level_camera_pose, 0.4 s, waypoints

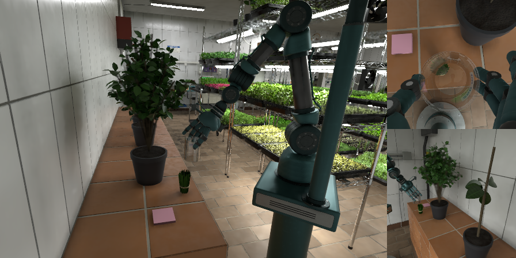R 13 300 874, -58 80 -12, -20 0 98, 68, tips 0 -48 145, 35 79 145, 12 38 146, -12 39 147, -35 78 145. Camera 522, 1 27 96, 100 -4 0
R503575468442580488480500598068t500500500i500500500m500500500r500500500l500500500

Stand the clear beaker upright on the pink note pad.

R491584433443581486477500597053t500509500m500494500r500493500
